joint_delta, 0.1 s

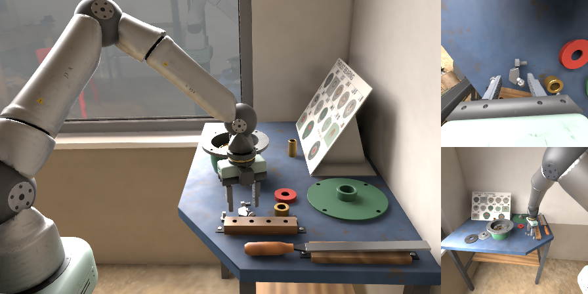R joints 17 48 -49 109 50 47 68, 334 -394 34, 0 0 -100, 33 -94 0, 56. Torso joints 519. Camera -461 -428 553, 91 9 -41, 8 -100 -5

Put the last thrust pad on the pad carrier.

R509513513500514486494500
